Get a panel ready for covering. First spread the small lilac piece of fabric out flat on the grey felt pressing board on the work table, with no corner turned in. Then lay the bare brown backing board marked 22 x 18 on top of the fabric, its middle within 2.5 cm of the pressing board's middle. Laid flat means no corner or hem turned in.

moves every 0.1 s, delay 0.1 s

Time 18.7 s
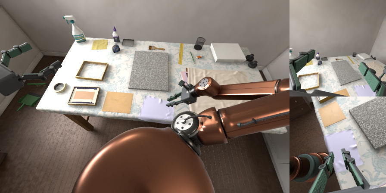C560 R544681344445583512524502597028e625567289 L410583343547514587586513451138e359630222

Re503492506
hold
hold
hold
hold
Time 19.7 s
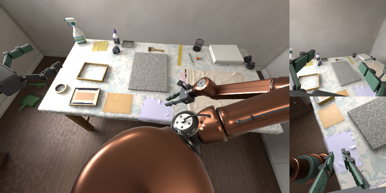C559 R543685347446583515528502596028e625569295 L410585344547514587586513451138e359631222

R485519532503516502500
R481522537503518502496
R477524538503520502500
R474525537503521503500
R471525534504521503500
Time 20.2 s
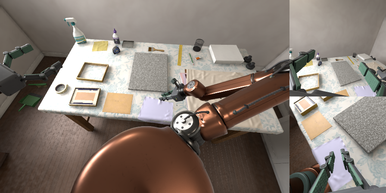C560 R534695363449580532553500585023e623579316 L410586344547514587586513451138e359631221

R469524530504521503497
R468524525504521503500
R467525521503522503500
R467526515503521502500
R468527511503520502500e454545556
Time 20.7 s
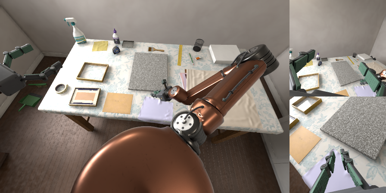C560 R519706374459576550577500563020e609594345 L410586344547514587586513451138e358631221

R472528505503517502500
R477529501503514502500
R483527498502509501500
R488523497501505500500
R493517497
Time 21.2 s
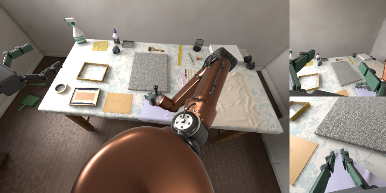C560 R510718375468573560588500548020e593612360 L410585344547514587586513451138e359631221

R496511497
hold
R499502499
hold
hold
hold
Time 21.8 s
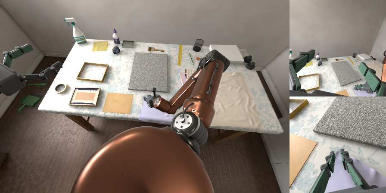C560 R509722375468573560588500547020e590615362 L410585344547514587586513451138e359631221

R500504503
R499508505500500501500
R499510505
R500507503
hold
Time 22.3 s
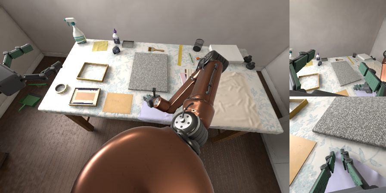C559 R508724376467573560588500547020e589616362 L410585344547514587586513451138e359631222

R501505500500500500490
R501506500499500499490
R501506500499500499491
R501506499499500499494
R501505499499500500495
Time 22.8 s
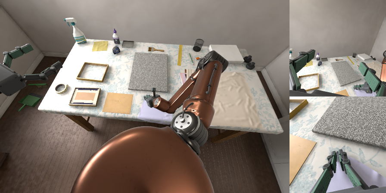C559 R508724377468572561588500547006e589617362 L410585344547514587586513451138e359631222

R501504499
R501502499
R501500500
R501496500
R501489501
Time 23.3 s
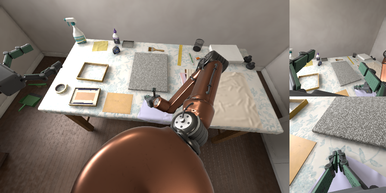C560 R508724376467573560588501547001e590616362 L410585344547514587586513451138e359631221

R500482503
R500477508500502500500
R499475513500504500500
R499477521501507500500
R499481528501509500500
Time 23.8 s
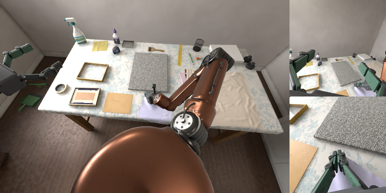C559 R508714381470573562590501543001e593610360 L410585344547514587586513451138e359631222

R500487535501511500500
R500491540501512500500e489492506
R500496542501512500500
R500498543501511500500
R500500543501511500500
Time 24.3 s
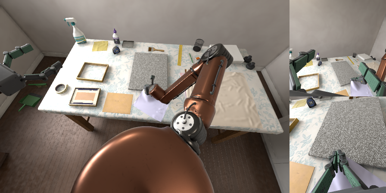C560 R508711398481572566596500527001e588607362 L410586344547514587586513451138e359631221

R500499543502510500500
R500499542502509500500
R501499542502509500500
R501499543501508501500
R503500543501508500500
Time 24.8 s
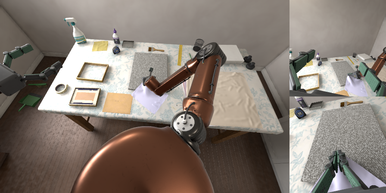C560 R508711418491571570599500513001e583608365 L410586344547514587586513451138e359631221

R503500543501507500500
R502500542501507500500e484502508
R503500542501507500500e483502507
R503501541501506500500e483504507
R503501538502505500500e486505505
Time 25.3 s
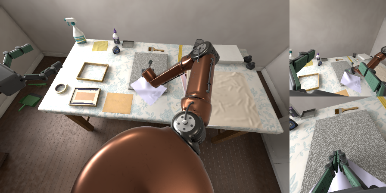C560 R510711438499570571600500502001e576609368 L410585344547514587586513451138e359631221

R503501533502504500500
R502500525501503500500
R501500517501503500500
R501499509
hold
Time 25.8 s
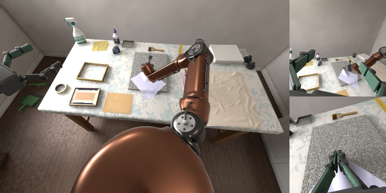C560 R510712448503569572600500497001e571611370 L410585344547514587586513451138e359631221

hold
hold
hold
R500500503
R501500508500501500500
R502501516500502501500
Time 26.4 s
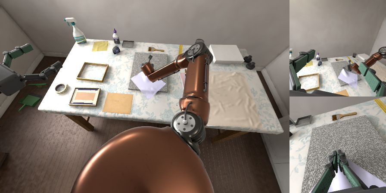C560 R511712450503569573600500496001e571611370 L410585344547514587586513451138e359631222

R503501524500503501500
R505503531500503500500
R505504536501503500500
R505506538501504500500
R506506539501504500500
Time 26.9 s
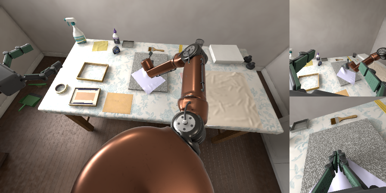C560 R512713464506569573600501491001e565615371 L410585344547514587586513451138e359631221

R506507538501503500500
R506508537501503500500
R505509535501503500500
R504509532
R503509525501501499500
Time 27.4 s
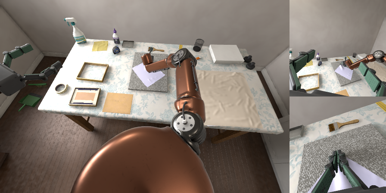C560 R515717481510568573599501486001e554624373 L410585344547514587586513451138e358631221

R503508518501501499500
R502506510501501500500
R501504505501501500538
hold
hold
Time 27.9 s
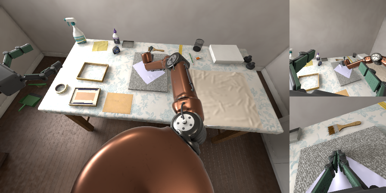C559 R515719486511567573599500485007e549629373 L410585344547514587586513451138e359631222

R501503499
hold
hold
hold
hold
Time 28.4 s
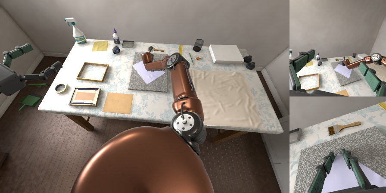C559 R515719486511567573599500485037e549629373 L410585344547514587586513451138e359631222

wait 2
R500497499
R500490498
R499479497500499500500e509478502
R497469493500498500500
R492468484500495500500
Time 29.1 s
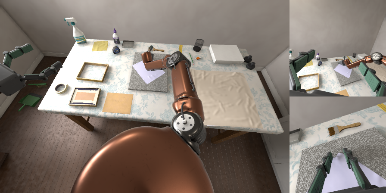C560 R515715485510567574599500486040e552622373 L410585344547514587586513451138e359631221

R487473474500492500500
R481484462499488500500
R475493453499485500500
R471500447500483500500
R470502444500482501500
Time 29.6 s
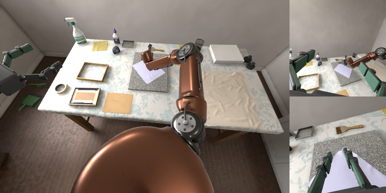C560 R508706470499567574600500502040e565612371 L410585344547514587586513451138e358631221

R470504444500482501500
R470504444499482501497
R470505443499481500500e514495496
R470504443499481500500
R470504443500481500500
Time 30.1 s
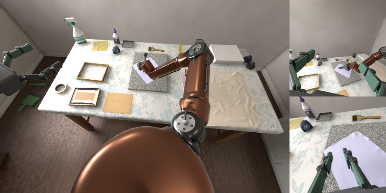C560 R494708445478567571596500529037e574609369 L410585344547514587586513451138e358631221

R470504443500482500500
R470504443500482500500
R470504443499482501500
R470504443499482501500
R471504443499482500497
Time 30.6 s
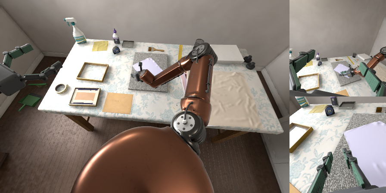C560 R481709420460567562584500554037e577611368 L410585344547514587586513451138e359631221

R471504443500481500500
R471503444500481500500e494505502
R470503443500482501500e492505503
R470503443499482500500
R471504443499482500500
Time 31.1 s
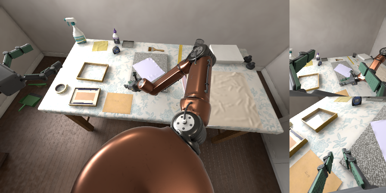C560 R467711394444567549566500575034e574614369 L410585344547514587586513451138e359631221

R472505446500483500500
R474509449500485500500
R478513456500488500500
R483517465499491500500
R487518474499494501500
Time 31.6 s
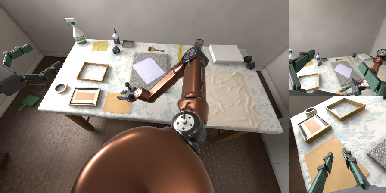C560 R456715371435567535547500588034e567620371 L410585344547514587586513451138e359631221

R492515484
R495511490
R498506496500500500500
hold
hold
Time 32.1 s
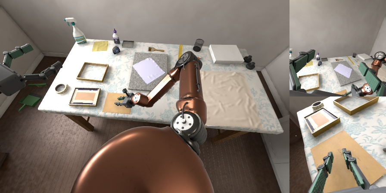C560 R452720366433567532543501590034e564625371 L410585344547514587586513451138e359631221

hold
R500502499
R500504499
R500508499
R500510499
R500510496
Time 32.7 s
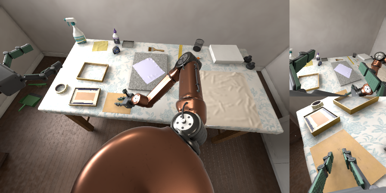C560 R453722365433567532543501590034e563627371 L410585344547514587586513451138e359631221

R500507492
R499507484500500499500
R499507476
R499507470
R499507468e487511500
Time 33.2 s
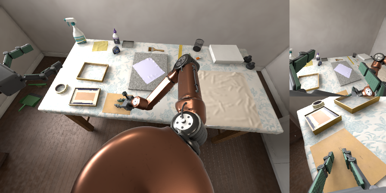C559 R452723361433566534544499590034e561631371 L410586344547514587586513451138e358631222

R499506467e486511500
R498506468e486511500
R499504472e488508500
R499500477
R499492483
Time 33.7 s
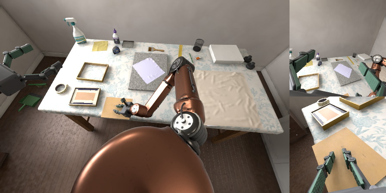C559 R451723349433566534544499590033e555634371 L410585344547514587586513451138e359631222

R498484488497501501500
R495480491497502505500
R492484490496504509500
R489492487494506513500
R487498485492508516500
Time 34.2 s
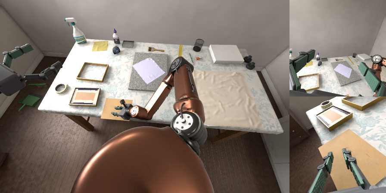C559 R449717343430563533546506588034e556637370 L410585344547514587586513451138e359631222

R486501485492509517500
R487501485492510518500
R488500485491510518500
R490500486491510518500
R491499487490510518500
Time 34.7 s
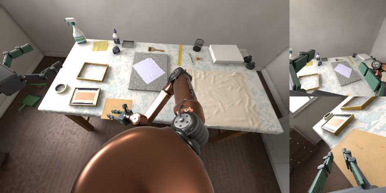C560 R443717336420548536554531578034e558654363 L410585344547514587586513451138e359631222

R492499487490510517500e500534482
R493499488490510517500e499532481
R494499488491511517500e498532480
R495499489491511517500
R497499490490511516500
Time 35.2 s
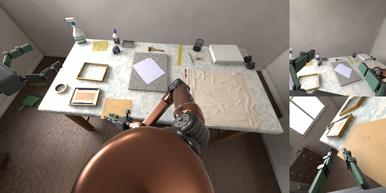C560 R439717331416532544554556563034e558670354 L410585344547514587586513451138e359631221

R498499491490511516500
R499499491490512516500
R499500491491512516500
R500499492491512516500
R502500492491512516500
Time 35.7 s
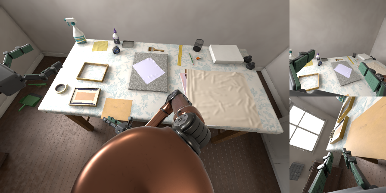C560 R438717327419519555547577543034e557683343 L410586344547514587586513451138e359631222

R503500492491513515500e492525472
R504501492492513515500
R504500493492514515500
R506501493492514515500
R507502493492514515500
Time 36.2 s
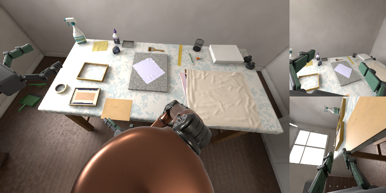C560 R440717324428508569533592523034e554694329 L410586344547514587586513451138e359631222

R508503493493514515500
R509503493493515515500
R510504492493516514500
R511505491494516514500
R511508491495514513500
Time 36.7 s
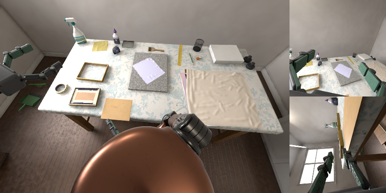C560 R444718320445502583514599507034e550703313 L410586344547514587586513451138e359631222

R510512492496513511500
R508519494497509508500e498511467
R505525496498506505500e500509472
R503524498
R501519500
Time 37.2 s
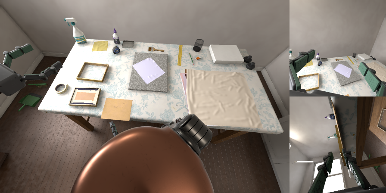C559 R447726318459500591500600501034e547707300 L410585344547514587586513451138e359631222

R500511500499500500500
hold
hold
hold
hold
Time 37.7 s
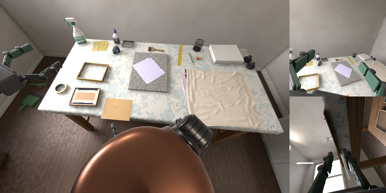C559 R447730317459500591500600500034e547707299 L410585344547514587586513451138e359631222

R501500504
R501500508
R502500514
R503500518
R504500520500499500500
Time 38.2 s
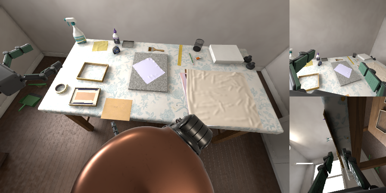C559 R448730322459500591500600500034e549706302 L410585344547514587586513451138e359631222

R504500520
R503499517
R502499513
R501500507
R500500503
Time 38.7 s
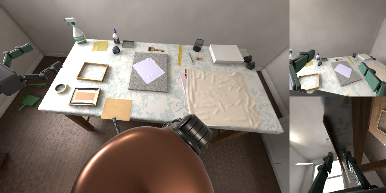C560 R449730329458500591500600500034e551705306 L410585344547514587586513451138e359631222

hold
R500500500500500500466
hold
hold
hold
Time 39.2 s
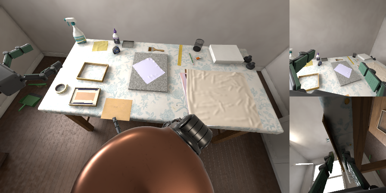C559 R449730329458500591500600500020e551705306 L410585344547514587586513451138e359631222

hold
hold
R501500500
hold
R501500500
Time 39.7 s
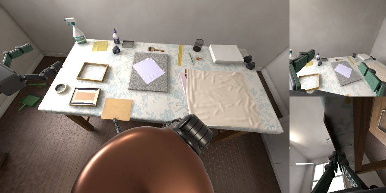C559 R449729329458500591500600500002e551705306 L410585344547514587586513451138e359631222

R501497500
R501491500
R501481502
R502472505500501500500e503496509
R505465513499503501500e505495513
R509462521497505501500e507494514
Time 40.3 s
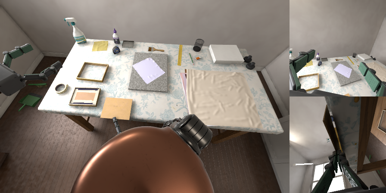C559 R449722330458501591500600499002e553704309 L410585344547514587586513451138e359631222

R514463533496507501500e510493516
R517466541495508501500e512492517
R519469547494509502500e511491517
R520472550494510502500e510491517
R522476552494512502500e507492515
